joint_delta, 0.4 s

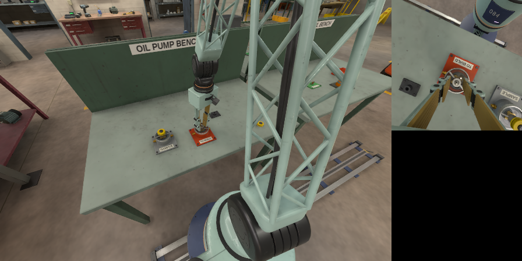R joints 7 20 136 0 24 156, 521 -63 80, 0 0 -100, -29 96 0, 41. Torso joints 59. Base. Camera 52 179 636, 60 -26 -76, -40 -92 0

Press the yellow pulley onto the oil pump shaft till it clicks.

R527457480500562474519
